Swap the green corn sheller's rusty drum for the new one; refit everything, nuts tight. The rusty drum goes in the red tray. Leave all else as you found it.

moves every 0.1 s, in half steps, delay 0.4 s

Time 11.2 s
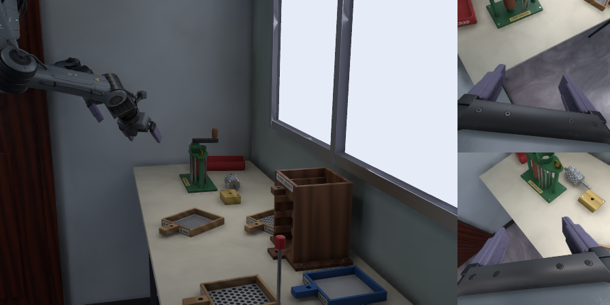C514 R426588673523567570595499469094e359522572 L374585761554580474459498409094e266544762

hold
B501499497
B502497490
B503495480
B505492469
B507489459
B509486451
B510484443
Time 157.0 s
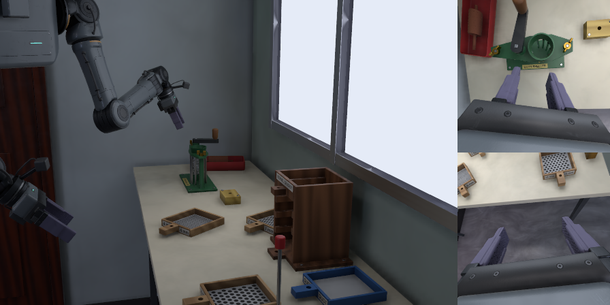C514 R408606511570567525534499406094e287540502 L450589742538591514500515401047e402565652

hold
hold
hold
hold
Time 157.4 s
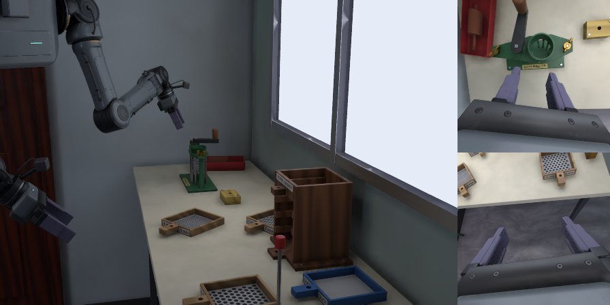C514 R408606511570567525534499406094e287540502 L450589742538591514500515401047e402565652

done
